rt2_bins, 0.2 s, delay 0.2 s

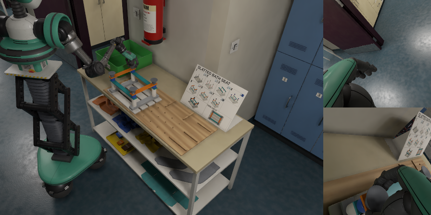R 378 -514 172, 1 -1 -100, -3 -100 1, 33, tips 16 21 124, 24 70 125, 7 67 124, -10 42 56, -22 42 51. L 330 379 331, -1 0 -100, -100 -1 1, 96, tips 15 12 123, 21 -106 124, 4 -106 125, -13 -107 122, -28 -104 102. Base. Camera -1293 -977 1220, 76 10 -65, 15 -99 2

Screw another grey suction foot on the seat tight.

0 128 128 128 128 128 128 135 128 123 129 127 132 129 128 133 129 128 128 130 128 127 131 128 128 128 128 128 128 0 128 128 128 128 128 128 128 128 128 128 128 128 128 128 128 128 128 128
